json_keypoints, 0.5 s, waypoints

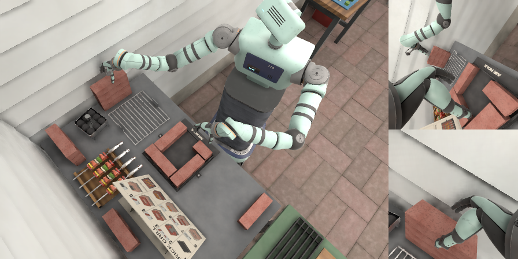R 490 -661 221, 30 -9 -95, -28 -96 0, 73, tips 13 -3 104, 20 81 105, 5 82 105. L 517 -85 221, 27 -5 -96, 25 97 2, 72, tips 13 3 105, 20 -81 105, 6 -82 105. Base. Camera 971 65 1295, -39 -17 -91, -51 86 6
{"right": {"points": [454.4, -650.4, 335.1, 503.0, -616.6, 220.9, 477.5, -705.5, 221.3], "thumb": [13.1, -3.5, 104.1], "index": [20.3, 81.3, 105.1], "middle": [5.3, 82.0, 105.1]}, "left": {"points": [484.4, -79.2, 336.0, 528.6, -40.9, 221.6, 505.9, -130.1, 220.0], "thumb": [12.5, 3.1, 104.5], "index": [20.2, -81.5, 105.4], "middle": [5.6, -81.5, 105.3]}, "base": [0.0, 0.0, 0.000]}

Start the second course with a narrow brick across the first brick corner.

{"right": {"points": [456.1, -654.6, 313.0, 504.2, -619.6, 198.9, 478.8, -708.8, 198.6], "thumb": [13.2, -4.6, 104.5], "index": [20.4, 81.4, 105.1], "middle": [5.3, 81.8, 105.1]}, "left": {"points": [484.6, -79.3, 336.0, 528.7, -41.1, 221.6, 506.0, -130.1, 220.0], "thumb": [12.3, 3.4, 104.6], "index": [20.3, -81.6, 105.4], "middle": [5.7, -81.3, 105.3]}, "base": [0.0, -0.1, 0.000]}
